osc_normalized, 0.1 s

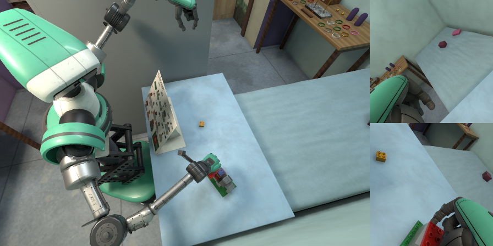R 531 -308 862, -1 1 -100, 87 50 0, 39, tips 15 10 124, 15 82 125, 6 45 63, -10 43 56, -22 41 51. L 560 146 1301, 12 0 -99, -97 21 -11, 14, tips 15 -27 124, 15 -67 125, 7 -43 74, -10 -40 66, -21 -39 60. Base. Camera 379 -548 1697, 11 52 -85, 97 -24 -3

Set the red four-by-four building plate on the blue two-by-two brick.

[0.090, -0.018, -0.005, -0.003, 0.006, -0.071, 0.52, 0.000, 0.000, 0.000, 0.000, 0.000, 0.000, 0.000, 0.000, 0.000, 0.000, 0.000, 0.000, 0.000, 0.000, 0.000, 0.000, 0.000, 0.000, 0.000, 0.000, 0.000, 0.72, 0.000, 0.000, 0.000, 0.000, 0.000, 0.000, 0.000, 0.000, 0.000, 0.000, 0.000, 0.000, 0.000, 0.000, 0.000, 0.000, 0.000, 0.000]
